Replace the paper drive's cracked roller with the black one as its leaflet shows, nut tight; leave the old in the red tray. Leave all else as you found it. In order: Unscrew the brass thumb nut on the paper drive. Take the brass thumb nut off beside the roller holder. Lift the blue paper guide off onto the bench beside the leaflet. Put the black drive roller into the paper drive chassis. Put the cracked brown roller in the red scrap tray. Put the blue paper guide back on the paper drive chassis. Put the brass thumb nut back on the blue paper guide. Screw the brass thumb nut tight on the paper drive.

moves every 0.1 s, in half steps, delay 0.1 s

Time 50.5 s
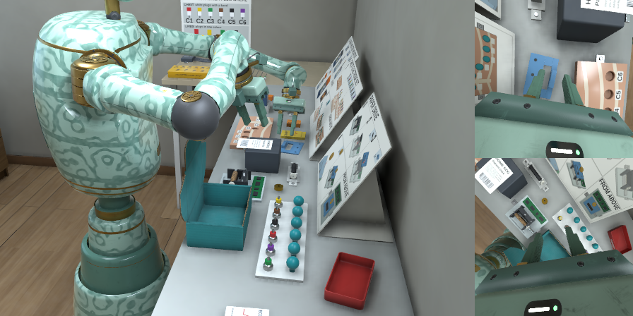C525 R516619550530595513582482447045e491579476 L547664649487590458404500529036e485591679

R471570585461480507500 L501460392518490498500
R467574579465480508500 L503482382516492497500
R462584569469482510500 L502500377517492495500
R459590560471482511500 L504506378517490495500
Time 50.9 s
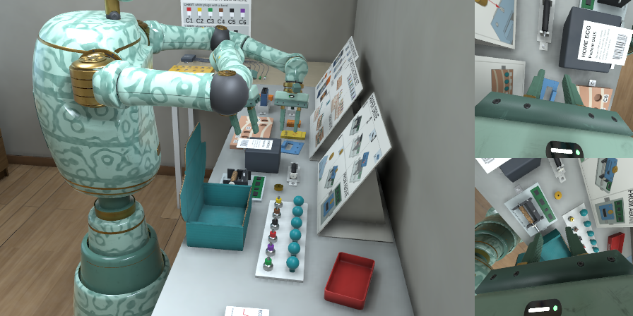C525 R511632566525597493589474463045e499578498 L548657630491594467403498523036e489587675

R454594543472482511500 L503512382515490495500
R455590530474484512500 L501518392512492496500
R463572520479488510500 L501520417510494497500
R474548514486490508500 L501514445505494498500
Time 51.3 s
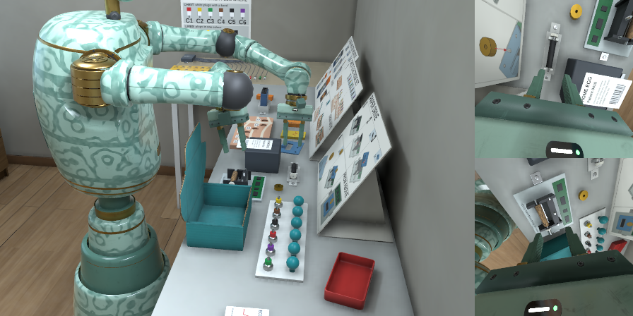C525 R502651576519595475595476479045e501584520 L549660605495597478401499517036e495587659

R485526507494494504500e495522519 L500506470503496497500
R492512504497498503500 L499502485
hold
hold
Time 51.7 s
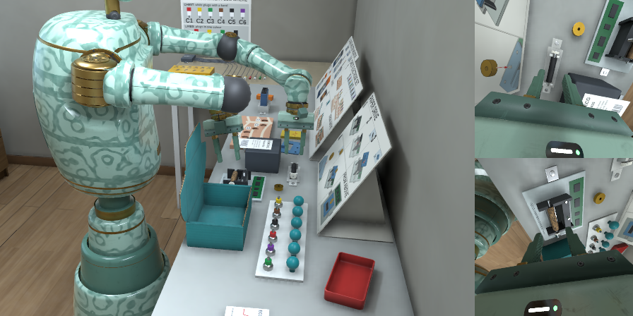C525 R498659578516594469597478485045e500588526 L549662597497598481401500514036e497588652

hold
hold
hold
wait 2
R504518495501500498478e501502498 L499516502500500500489
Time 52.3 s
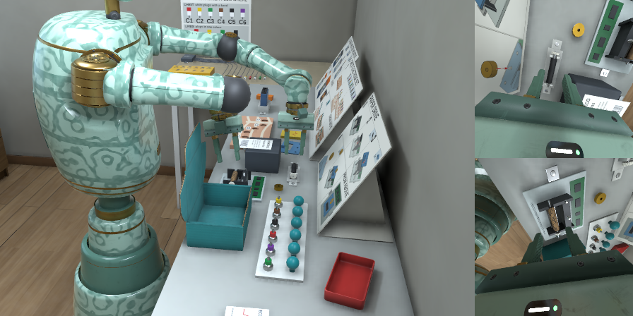C525 R498659578516594469597478485045e500588526 L549662597497598481401500514036e497588652

R507536492e500506500 L500534504
R510540491 L503544503
R510534495 L505540504
R508530495 L501534503
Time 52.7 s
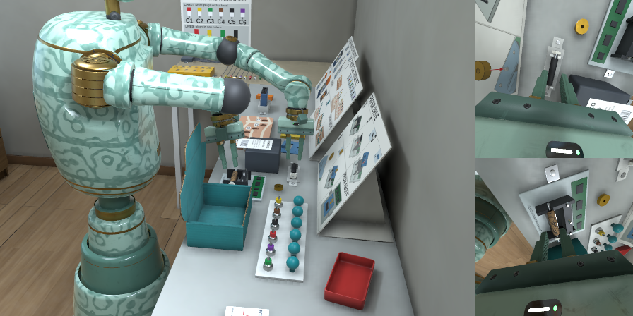C525 R500664576517594469596478485023e500590526 L549667598497598481401500515025e497592650

R505526498 L499526502
R503522497 L498522499
R503520499 L500518500
R502514501 L500512500
